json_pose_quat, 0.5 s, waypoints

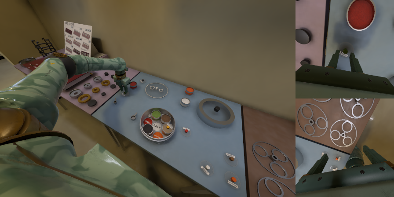R 339 -400 178, -1 0 -100, -82 -58 1, 110. L 521 474 42, -1 1 -100, 0 -100 -1, 32. Base. Camera 128 40 554, 59 34 -73, 50 -87 0
{"right": {"position": [0.339, -0.400, 0.178], "rotation": [0.003, 0.888, -0.461, -0.002], "gripper": 0.110}, "left": {"position": [0.521, 0.474, 0.042], "rotation": [0.004, -1.000, -0.001, 0.006], "gripper": 0.032}, "base": [0.000, 0.000, 0.000]}

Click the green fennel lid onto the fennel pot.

{"right": {"position": [0.339, -0.401, 0.178]}, "left": {"position": [0.524, 0.473, 0.021]}}
